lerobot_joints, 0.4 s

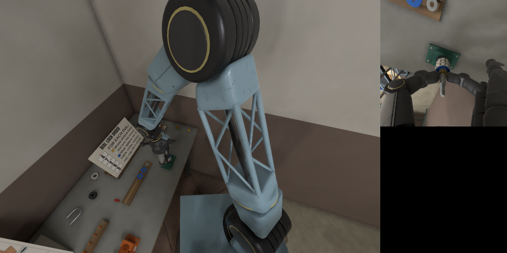R joints -35 26 11 126 -20 37 67, 427 315 85, 1 -18 -98, 100 -7 2, 12, tips 0 -20 158, 30 101 174, 0 15 160, -30 102 174. Torso joints 452. Base. Camera 17 200 820, 64 -3 -76, -4 -100 0
{"j1.pos": -35.5, "j2.pos": 26.4, "j3.pos": 10.9, "j4.pos": 125.5, "j5.pos": -20.5, "j6.pos": 37.3, "j7.pos": 67.2, "grip.pos": 8, "thumb_x.pos": 0.0, "thumb_y.pos": -20.3, "thumb_z.pos": 158.0, "index_x.pos": 30.3, "index_y.pos": 101.5, "index_z.pos": 173.8, "middle_x.pos": 0.0, "middle_y.pos": 15.2, "middle_z.pos": 159.8, "ring_x.pos": -30.3, "ring_y.pos": 102.0, "ring_z.pos": 173.9, "t1.pos": 452.3, "forward.pos": 0.0, "left.pos": 0.0, "turn_left.pos": 0.0}

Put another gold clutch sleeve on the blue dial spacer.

{"j1.pos": -35.1, "j2.pos": 25.0, "j3.pos": 11.4, "j4.pos": 125.4, "j5.pos": -19.7, "j6.pos": 38.7, "j7.pos": 66.4, "grip.pos": 10, "thumb_x.pos": 0.0, "thumb_y.pos": -22.7, "thumb_z.pos": 158.1, "index_x.pos": 30.3, "index_y.pos": 101.1, "index_z.pos": 174.0, "middle_x.pos": 0.0, "middle_y.pos": 16.1, "middle_z.pos": 159.8, "ring_x.pos": -30.3, "ring_y.pos": 102.3, "ring_z.pos": 173.5, "t1.pos": 452.5, "forward.pos": 0.0, "left.pos": 0.0, "turn_left.pos": 0.0}
